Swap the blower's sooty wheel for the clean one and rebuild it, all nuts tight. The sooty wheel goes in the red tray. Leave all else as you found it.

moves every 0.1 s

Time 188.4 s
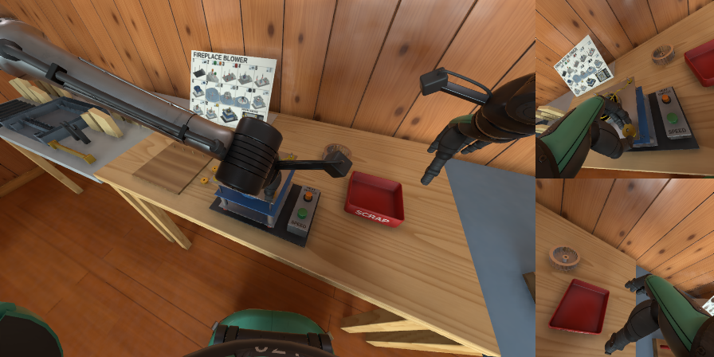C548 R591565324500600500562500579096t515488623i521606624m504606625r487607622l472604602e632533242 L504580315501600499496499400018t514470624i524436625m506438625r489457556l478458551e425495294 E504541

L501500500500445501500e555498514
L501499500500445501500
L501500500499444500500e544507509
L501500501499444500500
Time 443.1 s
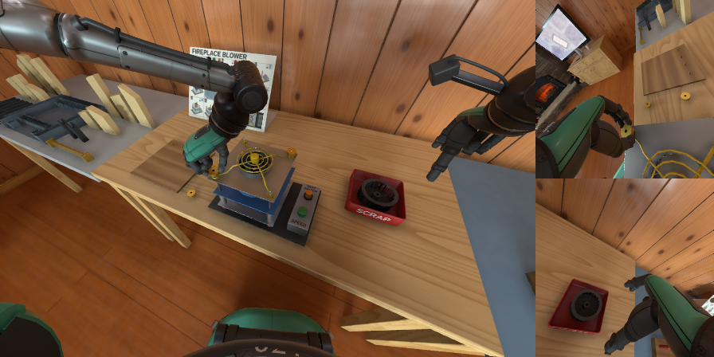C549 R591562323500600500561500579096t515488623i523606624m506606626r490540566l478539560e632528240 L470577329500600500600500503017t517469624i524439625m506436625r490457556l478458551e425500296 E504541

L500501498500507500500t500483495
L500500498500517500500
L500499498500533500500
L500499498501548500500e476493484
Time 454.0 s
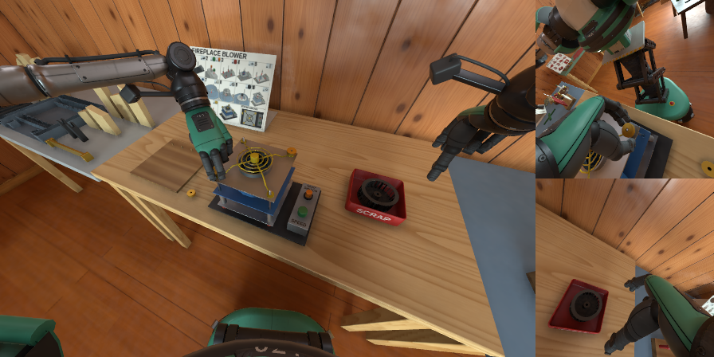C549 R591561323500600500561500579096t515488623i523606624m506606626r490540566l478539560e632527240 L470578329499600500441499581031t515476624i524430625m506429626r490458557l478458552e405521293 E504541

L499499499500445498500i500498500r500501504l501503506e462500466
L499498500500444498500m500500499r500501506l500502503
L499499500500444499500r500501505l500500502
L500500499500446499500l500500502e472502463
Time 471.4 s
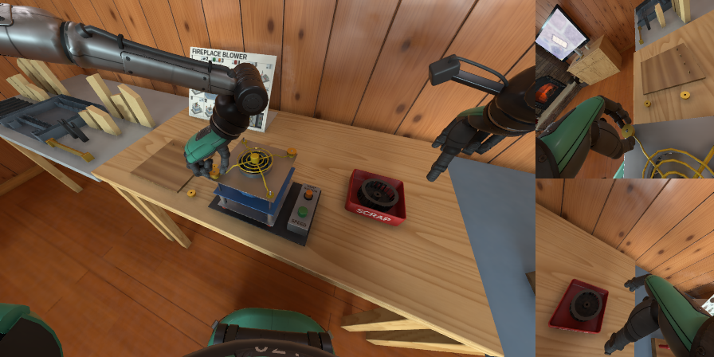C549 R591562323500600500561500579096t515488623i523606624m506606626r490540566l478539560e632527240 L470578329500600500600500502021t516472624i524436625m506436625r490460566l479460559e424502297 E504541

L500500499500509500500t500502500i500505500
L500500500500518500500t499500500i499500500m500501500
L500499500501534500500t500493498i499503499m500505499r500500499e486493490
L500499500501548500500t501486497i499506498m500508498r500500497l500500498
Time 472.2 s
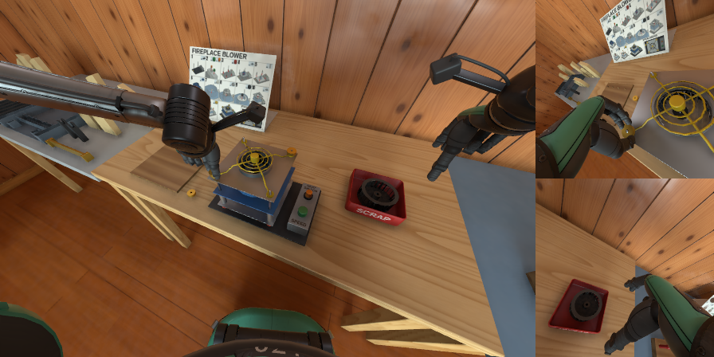C549 R591562323500600500561500579096t515488623i523606624m506606626r490540566l478539560e632527240 L470578329500600499537499407018t516470624i524437625m506437625r490460562l479460556e404501284 E504541

L499499500501555500500r500500497l500500498e449535462
L499499500501554500500e456541462
L498499501501550500500i499508498r500499497l500500498
L498499501501546500500
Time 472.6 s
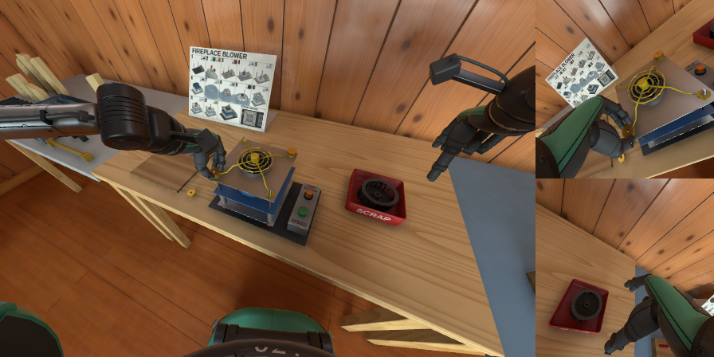C549 R591562323500600500561500579096t515488623i523606624m506606626r490540566l478539560e632527240 L470578329499600500461499408018t517470624i524437625m506437625r490460559l479460553e387516269 E504541

L498499501500543500500
L498500502500542500500t498484495r500499498l500499498
L498500502500542499500
L498500502500543499500e502509509
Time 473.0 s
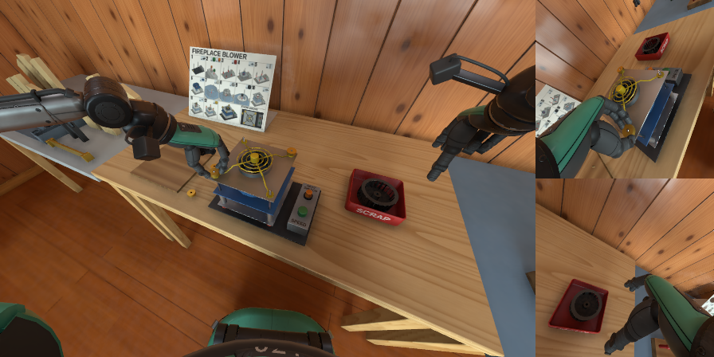C549 R591562323500600500561500579096t515488623i523606624m506606626r490540566l478539560e632527240 L470578329499600501414500450018t517470624i524436626m506437625r490459556l478459551e383520265 E504541

L499500502499543500500t497485495i498509497r499498499l500499499
L499500502499546500500
L499500502499551500500
L499500502499554500500e526498537
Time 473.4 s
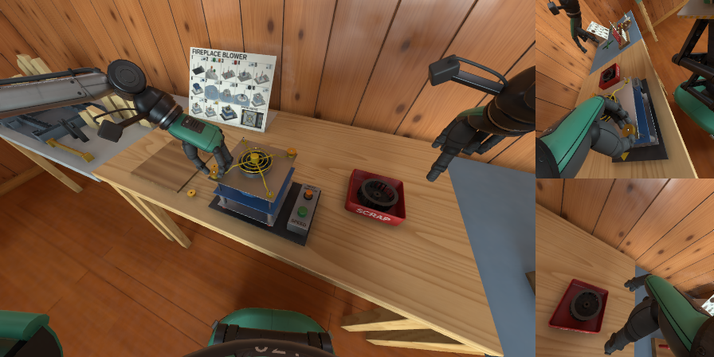C549 R591562323500600500561500579096t515488623i523606624m506606626r490540566l478539560e632527240 L470578329500600501402500519018t517469624i524436625m506437625r490457556l478458551e388522275 E504541

L499500501499555501500
L500500501499555501500
L500500501499555501500e538499536
L500500500499555501500
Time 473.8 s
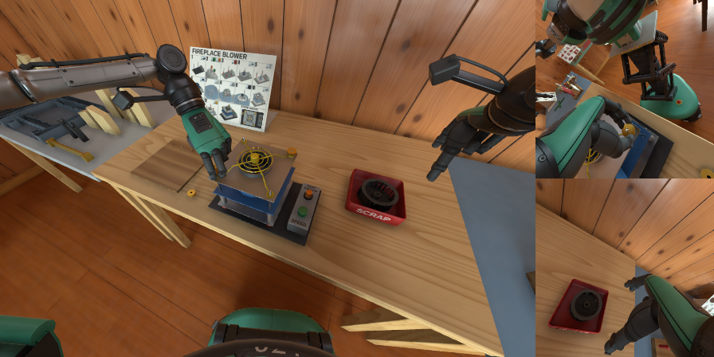C549 R591562323500600500561500579096t515488623i523606624m506606626r490540566l478539560e632527240 L470578329501600501439500579018t516469624i524436625m506436625r490457556l478458551e402522290 E504541

L500501500499556502500t498486496i498510497m500510496e538496526
L500500500499545502500
L500500500499523501500
L499500500499507501500
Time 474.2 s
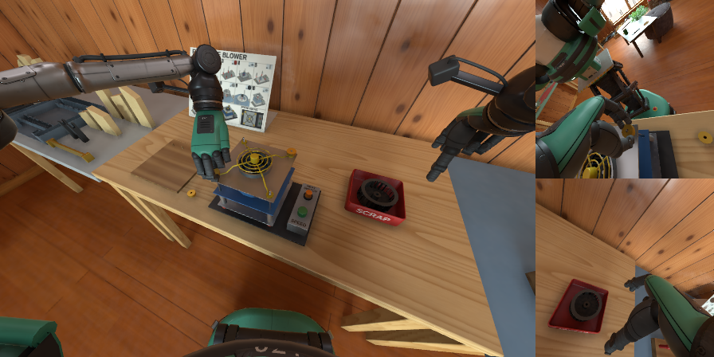C549 R591562323500600500562500579096t515488623i523606624m506606626r490540566l478539560e632527240 L470578329501600500496500600018t515470624i524437625m506437625r490457556l478458551e413521298 E504541

hold
Lt499486496i499507498m500508497
Lt500492498i499504499m500505498
Lt500499500i500501500m500501500
L500500500500499500500t500501500i500499500m500499500
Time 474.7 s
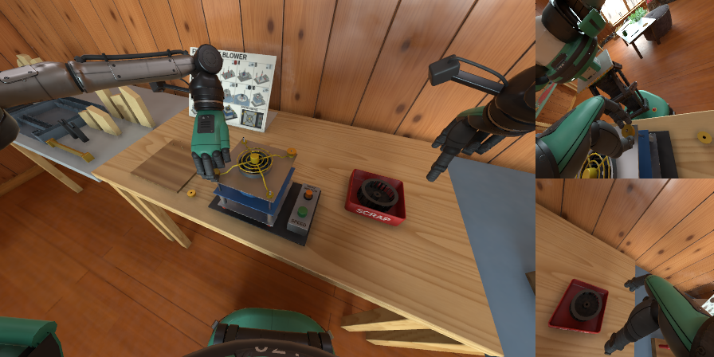C549 R591562323500600500561500579096t515488623i523606624m506606626r490540566l478539560e632527240 L470578329500600500497500600019t514470624i524437625m505436625r490457556l478458551e414521298 E504541

L500500500500498500500t500502500i500499500m500499500
L500501500500495500500t500502500i500498500m500498500
L500500500500488500500t500502500i500497500m500497500
L500500500500476500500t500505500i499494500m500494500r500501502l500501501e486501492
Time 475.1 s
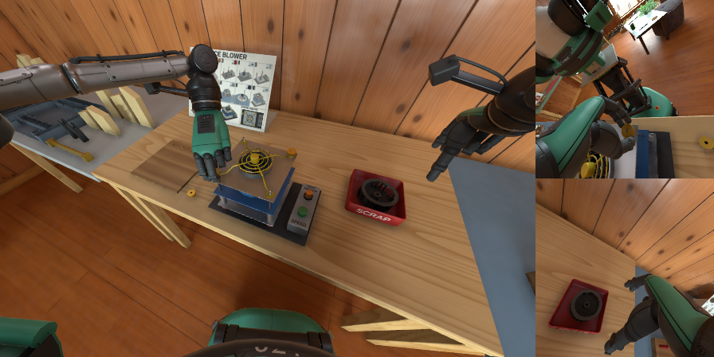C549 R591562323500600500561500579096t515488623i523606624m506606626r490540566l478539560e632527240 L470578329500600500483500598025t514473624i524433626m505433626r490457556l478458551e412521297 E504541

L499500500500458499500m501495500r500502506l501502505e474499483
L499499500500446499500t501503500m501497500r500501505l500502504
L499498499500442499500r500501503l501502504
L499499499500441498500r500500502l501501504e461500462
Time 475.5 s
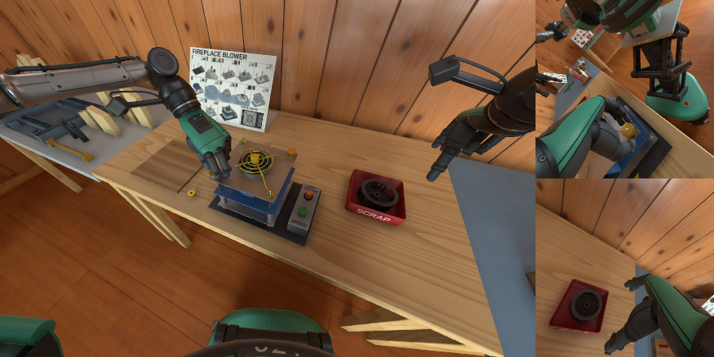C549 R591562323500600500561500579096t515488623i523606624m506606626r490540566l478539560e632527240 L470579329499600500418499557033t515477624i523429626m506429626r490459561l478461556e399522288 E504541

L499499500500441498500r500500502l501500504
L500499500500443498500r500500502
L501500499500447498500r500500502l500500502
L501498500501450499500r500500502
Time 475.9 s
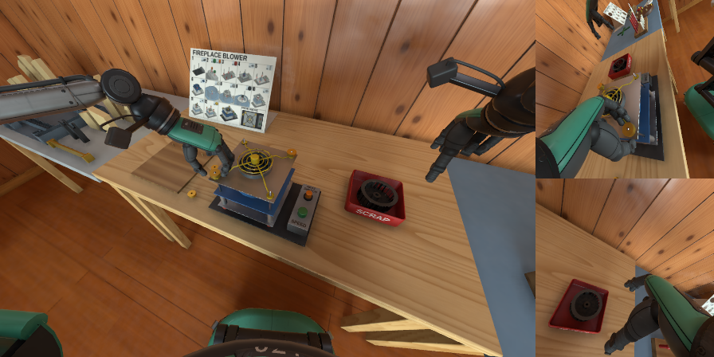C548 R591562323500600500561500579096t515488623i523606624m506606626r490540566l478539560e632527240 L470579330500600499402499479033t515477624i523429626m506429626r490459564l479461559e387523272 E504541

L500499500500453499500r500500502
L501499499500456499500e493497484
L501499499501457499500r500501501
L501499499501457500500e501501503
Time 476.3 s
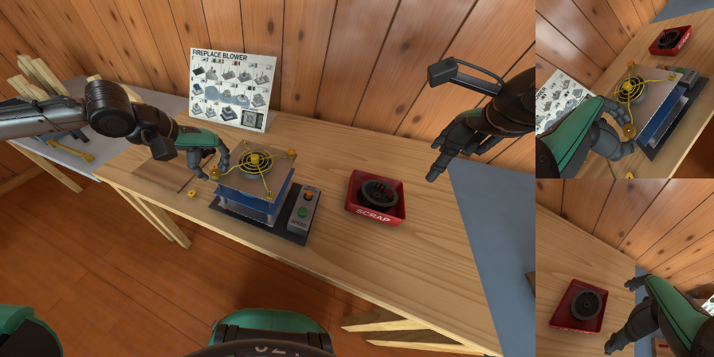C548 R591562323500600500562500579096t515488623i523606624m506606626r490540566l478539560e632527240 L470579329500600499436500423033t515477624i523429626m506429626r490459566l478461560e383522265 E504541

L501500499500456500500
R500500500 L501500500500453500500
L501499501500448500500
L501500500500444500500e534482544
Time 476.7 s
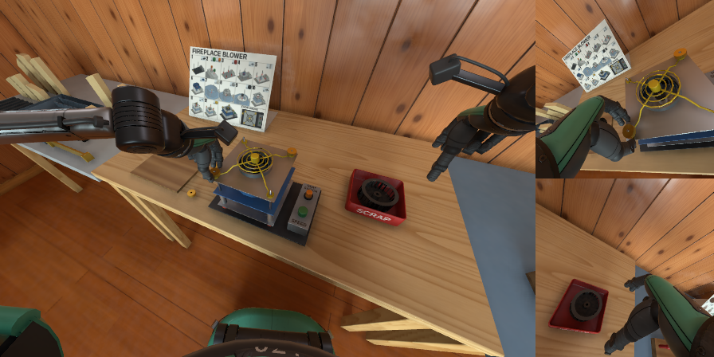C549 R591562323500600500561500579096t515488623i523606624m506606626r490540566l478539560e632527240 L470578329501600499504499400033t515477624i523429626m506429626r490460566l479461560e388519274 E504541

L501500500500442500500
L501500500499442501500e549485545
L501500500499442501500e552485539
L502499500499441501500e552472528
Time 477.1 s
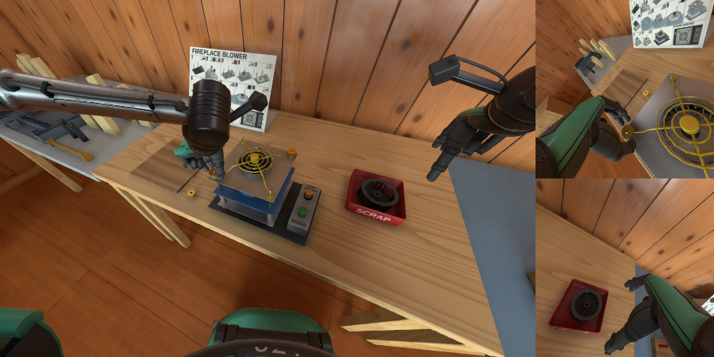C549 R591562323500600500562500579096t515488623i523606624m506606626r490540566l478539560e632527240 L470579329502600500579499439033t515477624i523429626m506429626r490460566l479461560e407513291 E504541

L501499499498441501500e554464518
L500499499499454501500e540472509
L500498499500477501500
hold
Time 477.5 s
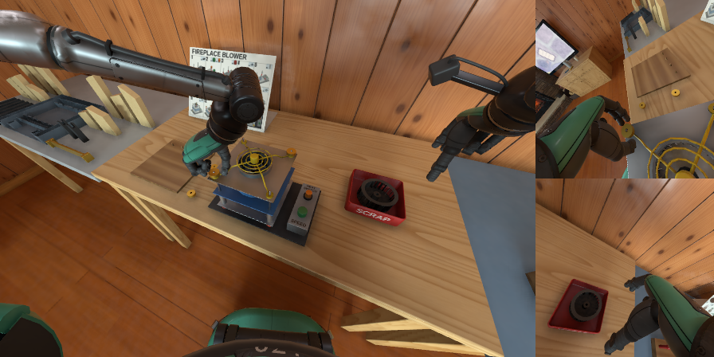C549 R591562323500600500561500579096t515488623i523606624m506606626r490540566l478539560e632527240 L470578329500600501599500487033t515477624i523429626m506429626r490460566l479461560e421502296 E504541

hold
L500500500
Lt500495500i500505500m500506500
hold
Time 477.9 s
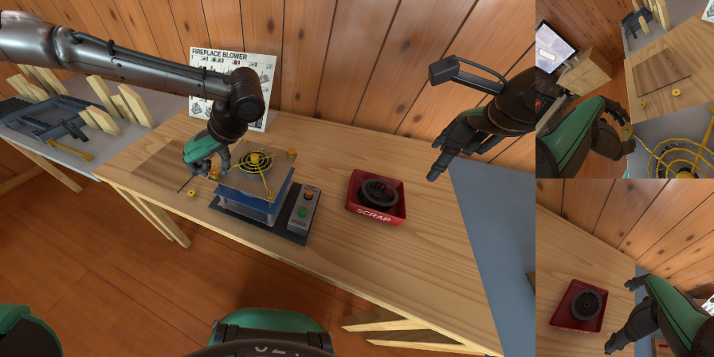C549 R591562323500600500561500579096t515488623i523606624m506606626r490540566l478539560e632527240 L470578329500600500599500487028t515475624i523431626m506432626r490460566l479461560e422502296 E504541

Lt500495500i500506500m500506500
Lt500496500i500506500m500501500
L500500499500501500500t500496500i500506500m500501499
L500500499500502500500t500501500i500501500m500502499
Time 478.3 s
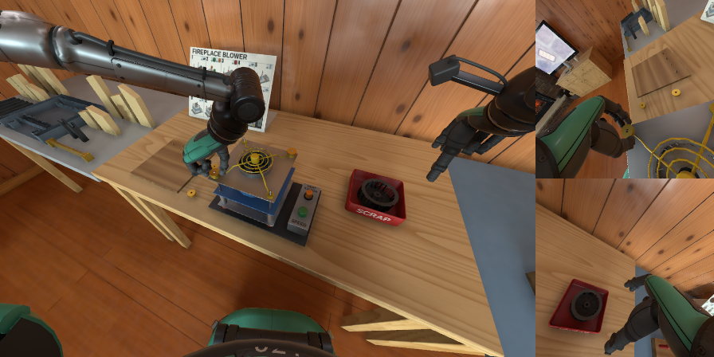C549 R591562323500600500561500579096t515488623i523606624m506606626r490540566l478539560e632527240 L470578329500600500599500486021t515471625i524436626m506434626r490460566l479461560e422502296 E504541

L500499499500506500500t500493498i500504498m500506498r500500499l500500499
L500499500500513500500t501486496i499507497m499509497r500500497l501500497
L500500500500525500500
L500499500500540500500t500486496i499507498r500500497l501499497e477494485
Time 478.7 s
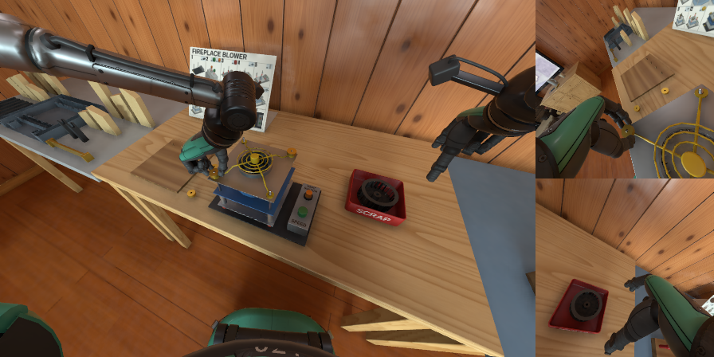C549 R591562323500600500561500579096t515488623i523606624m506606626r490540566l478539560e632527240 L470579329500600500591499459018t517470624i524437625m506436625r490460563l479461557e419502295 E504541

L500499500500550501500r500500497l501499497
L499499500501553501500t499485495i499507498e461502474
L499499500501553500500t500483494i499508498m500508497r500500497l500500498
L499499500501553500500t500481494i498509498m500509497r500499497l500500498
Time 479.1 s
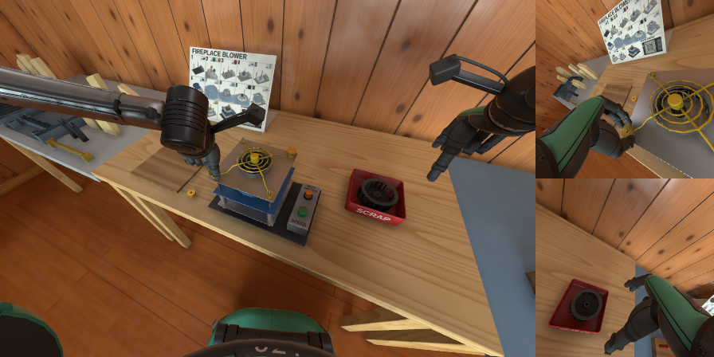C549 R591562323500600500561500579096t515488623i523606624m506606626r490540566l478539560e632527240 L470578329500600499544499410017t517470624i524438625m505436625r490460560l479460554e403503284 E504541

L499499500501553500500l500500498e452532462
L498499500501553500500t499481494r500499498l500499498
L498499501501550500500i499509497r500499498
L498499501500546500500
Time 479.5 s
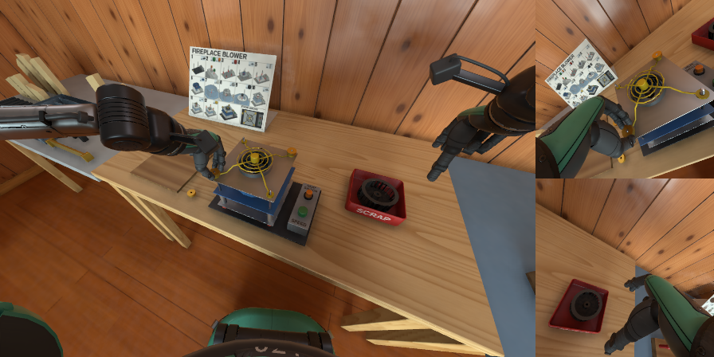C549 R591562323500600500561500579096t515488623i523606624m506606626r490540566l478539560e632527240 L471578329500600500460500408017t517469624i524438626m505437625r490459557l478459552e386515269 E504541

L498499501500543500500
L498500502500542500500t497482494r500499499l500499499
L498500502500541500500
L498500502500542499500e502514510
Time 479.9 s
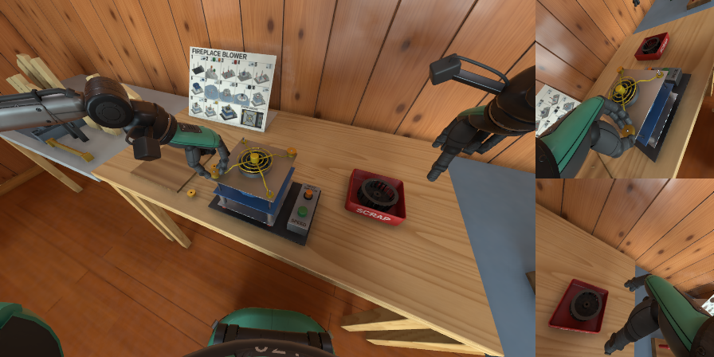C549 R591562323500600500561500579096t515488623i523606624m506606626r490540566l478539560e632527240 L470578329499600500418499443017t517469624i524438626m505437625r490458556l478458551e384520265 E504541

L498500502500545500500
L499500502499548500500
L499500502499551500500
L500500502499546500500
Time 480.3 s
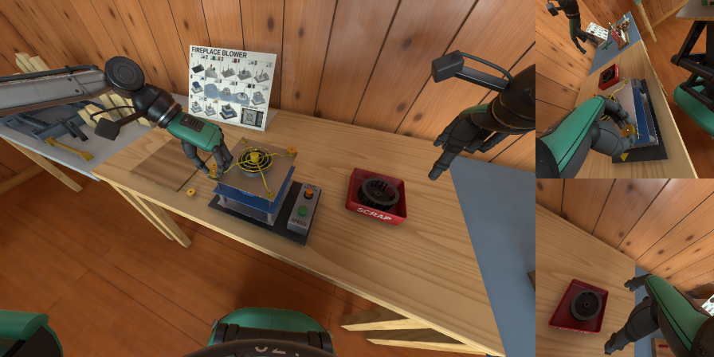C549 R591561323500600500561500579096t515488623i523606624m506606626r490540566l478539560e632527240 L470578329500600501402500519017t518469624i524437626m505436626r490458556l478458551e388522275 E504541

L500500501499527500500
Lt495483494r499499500
hold
L500500501499500500500
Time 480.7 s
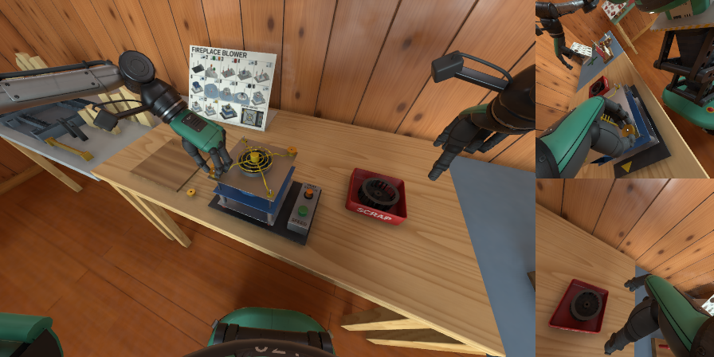C549 R591561323500600500561500579096t515488623i523606624m506606626r490540566l478539560e632527240 L470578329500600501406500534017t517469624i524437626m505436625r490457556l478458551e392522279 E504541

hold
hold
Lt494484495m501508497
Lt493487495i498508497m501506497
Lt493489496i498507498m501505498
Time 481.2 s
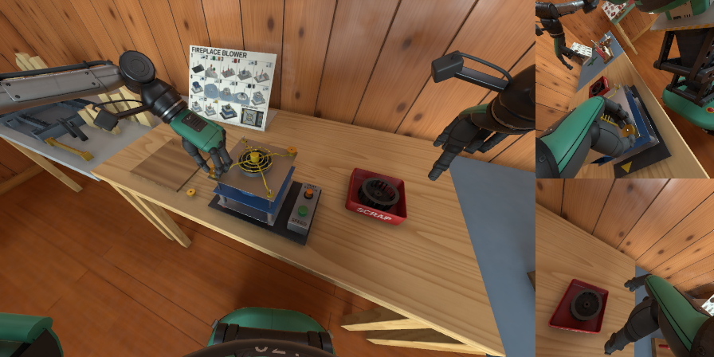C549 R591561323500600500561500579096t515488623i523606624m506606626r490540566l478539560e632527240 L470578329501600501406500534017t517469624i524437625m506436626r490457556l478458551e392523280 E504541

L500500501499501500500t493490497i499506498
L500500501499507500500t494491497m500505498
L500500501499513500500i499506498m500504498
L500500501499515501500t495492498i499505499
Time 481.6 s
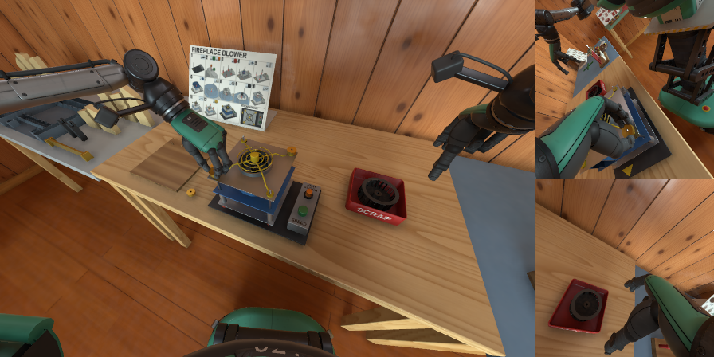C549 R591561323500600500561500579096t515488623i523606624m506606626r490540566l478539560e632527240 L470578329501600500409500540018t516470624i524437625m507436625r490457556l478458551e393523282 E504541

L501500501500516501500
L501500501500517500500t496493498m500504499
L500500501499516500500e512496511
L501500501499510501500
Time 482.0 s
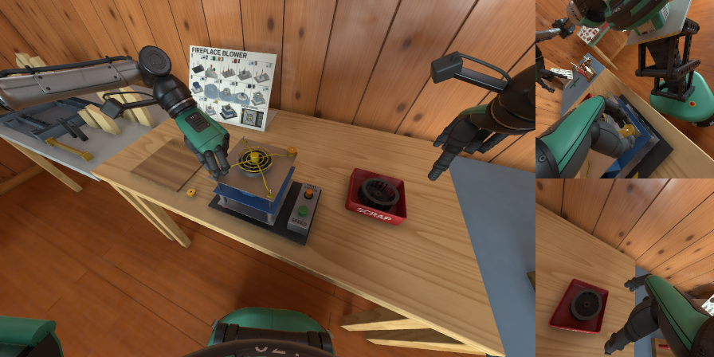C549 R591562323500600500562500579096t515488623i523606624m506606626r490540566l478539560e632527240 L470578329501600501422500563019t516470624i524436626m506435625r490457556l478458551e398523286 E504541

hold
L500500500499500500500
L500500501
Lt496494498i499504498m500503499
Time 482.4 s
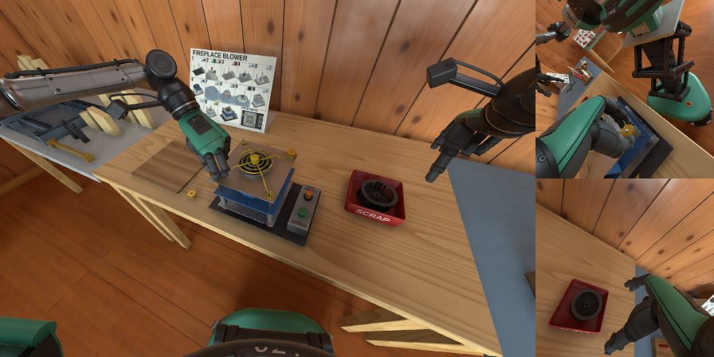C548 R591562323500600500561500579096t515488623i523606624m506606626r490540566l478539560e632527240 L470579329500600500424500565019t516470624i524437626m506436625r490457556l478458551e398523287 E504541

Lt499498500i500501500m500501500
Lt500501500i500499500m500499500
L500500501500499500500t500502500i500499500m500499500
L500500500500497500500t499502500i500498500m500498500
L500500500500491500500t499503500i500498500m500498500
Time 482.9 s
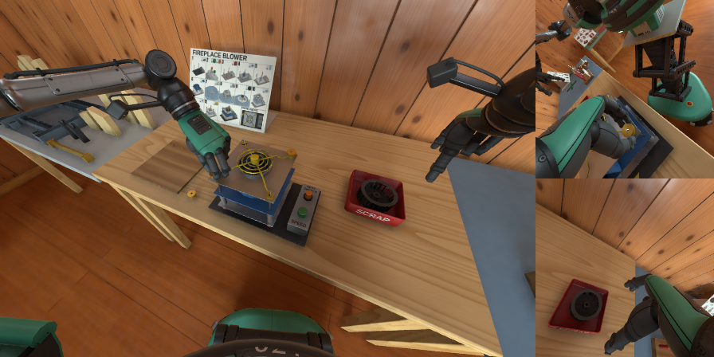C548 R591562323500600500561500579096t515488623i523606624m506606626r490540566l478539560e632527240 L470579329500600500423500564023t517472624i524434626m506434626r490457556l478458551e398523287 E504541

L500499500500482500500t499505500i500493500m500495500r500501501l500501501
L500499499500468500500i500495500r500500503
L500499500500456499500t499503500r500501504l501502505
L500500499500450499500r501503505l501501503e475499467
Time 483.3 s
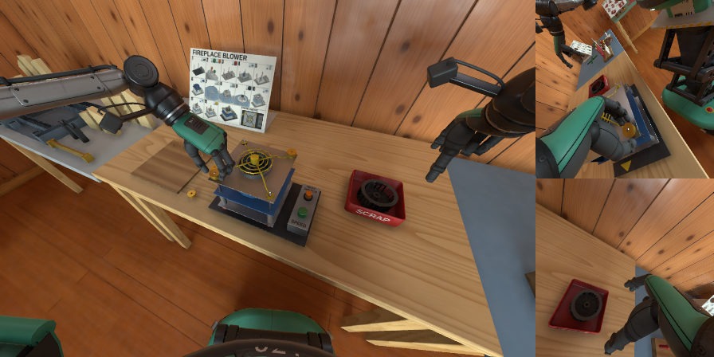C548 R591562323500600500561500579096t515488623i523606624m506606626r490540566l478539560e632527240 L470579329499600500403499524033t516477624i524429626m506429626r490458559l478460553e391524278 E504541

L500499499500449499500r500502506l501501506
L500499499500451498500
L501498500500454498500i500501500r500499503l500501504
L501499499500456499500r500500502l500500502
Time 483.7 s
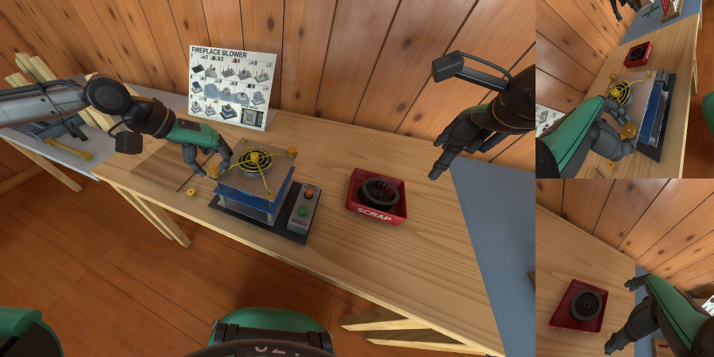C549 R591561323500600500561500579096t515488623i523606624m506606626r490540566l478539560e632527240 L470578329500600500408500460033t515477624i524429626m506429626r490460564l479461558e383523266 E504541

L501500499500457500500e498494495
L501500500500463499500
L501499500501480499500
L500501500500494500500
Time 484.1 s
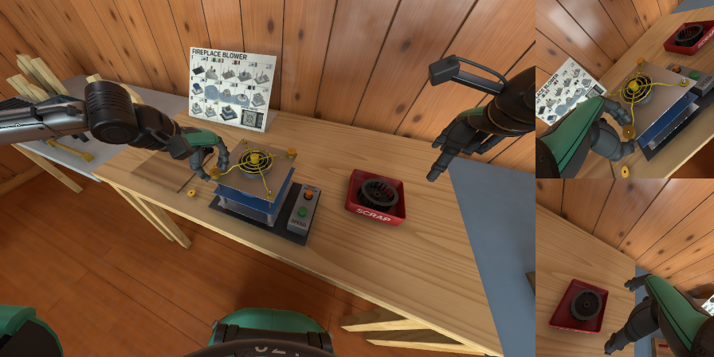C549 R591562323500600500562500579096t515488623i523606624m506606626r490540566l478539560e632527240 L470578329501600500445501417033t515477624i524430626m506429626r490460566l478461560e383522265 E504541

L499500500500499501500
hold
hold
L500500498t500495500i500506500m500505500
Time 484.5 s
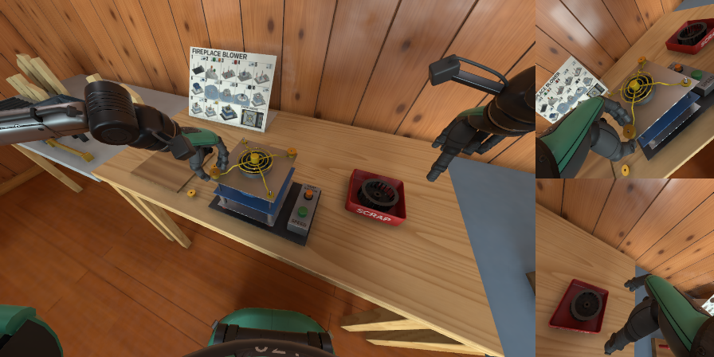C549 R591562323500600500561500579096t515488623i523606624m506606626r490540566l478539560e632527240 L470578329500600500446501416033t515477624i524430626m506429626r490460566l478461560e383522265 E504541

L500501497m500506500
Lt500495500i500507500m500506500
L500500499t500496500i500507500m500506500
Lt499496500i500502499m500501499
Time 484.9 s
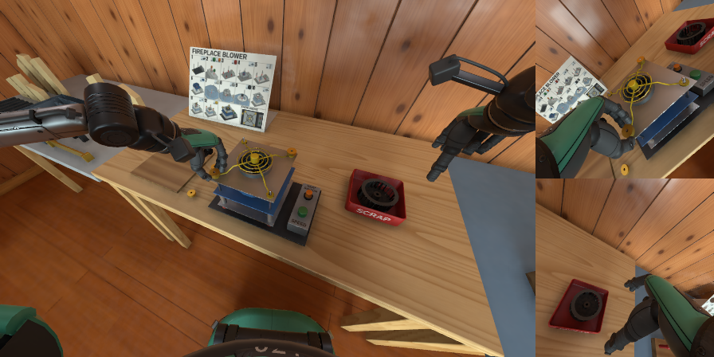C549 R591562323500600500561500579096t515488623i523606624m506606626r490540566l478539560e632527240 L470578328500600500446501416021t516472624i524436626m506435626r490460566l478461560e383522265 E504541

L500500499499501500500t499496500
Lt500496498i499506498m500504498
L500499499500503500500t501489497i498510498m500509498r500500498l501500498
L500499500501512500500t502483494i498514497m499513496r500500497
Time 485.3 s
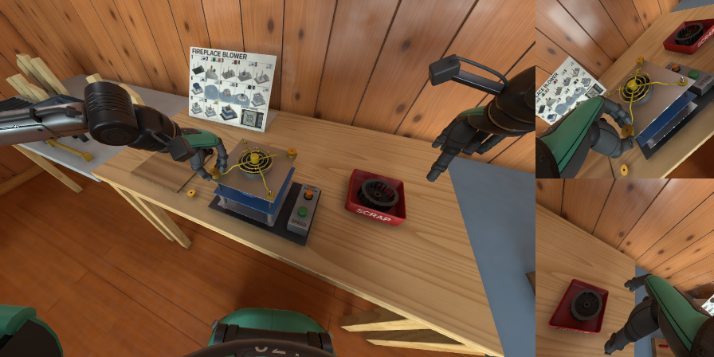C549 R591562323500600500561500579096t515488623i523606624m506606626r490540566l478539560e632527240 L471578328500600500444500417019t515470624i524437626m507435626r490460566l479461559e383522265 E504541

L499500500500522500500t502482494i498513496l501500497
L499500499500528500500t501481494r500500497
L499500499500529500500t499482494m500509496r500500497l501500497
L500500499500530500500t497482494
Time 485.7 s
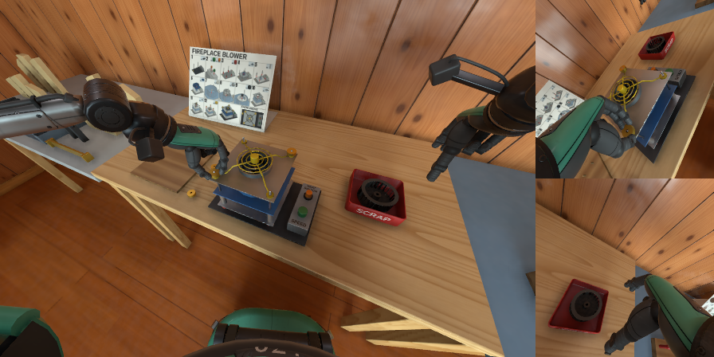C549 R591562323500600500561500579096t515488623i523606624m506606626r490540566l478539560e632527240 L470578328500600500418500443017t519470624i524438626m505437625r490460562l479461556e383523265 E504541

L500500499500530501500t496482494r500500497l500500498
L500500499501530500500l500500498e506497513
L500500499500530500500
L500500499500530500500t495482494r500499498l500499498
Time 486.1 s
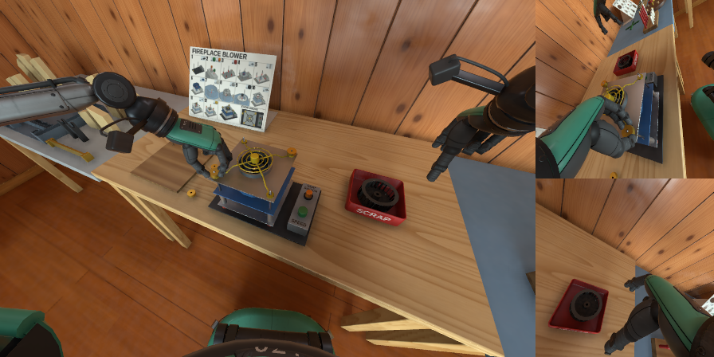C549 R591562323500600500561500579096t515488623i523606624m506606626r490540566l478539560e632527240 L470578328500600500401500484017t519470624i524438626m505438625r490460559l479461553e386523270 E504541

L500500499500528500500
L500500499500518500500
Lt493482494i498510497r500499499l500499499
hold
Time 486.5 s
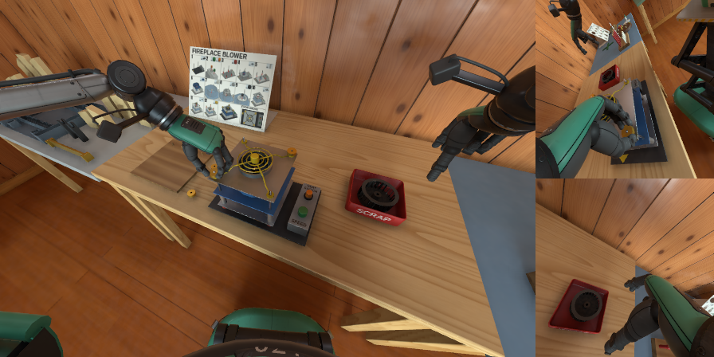C549 R591562323500600500561500579096t515488623i523606624m506606626r490540566l478539560e632527240 L470578328501600500401501510016t520470624i524440625m505438625r490459557l479459552e388523275 E504541

hold
Lt491485495i498508498m501507498r499499499l500499499
L500500500t490487496i499507498m501506498
Lt491489496i499506498m501505498r500499499
L500500500500502500500t492490497m501505498r500499499
L500500500500508500500t492490497i499505498m501504498
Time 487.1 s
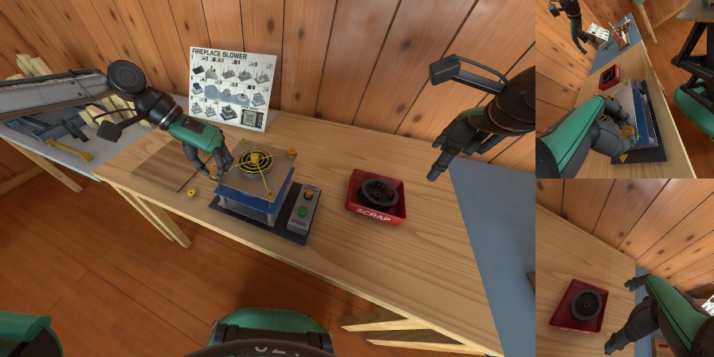C549 R591562323500600500561500579096t515488623i523606624m506606626r490540566l478539560e632527240 L470578328501600500401501510017t518471624i525440626m505437625r490458556l478458551e388523275 E504541

L500500500500514500500t493491497
L501500500500516501500i499504498e509497512
L501500499500517501500i498505499m501503499
L500500498500517500500t497491498
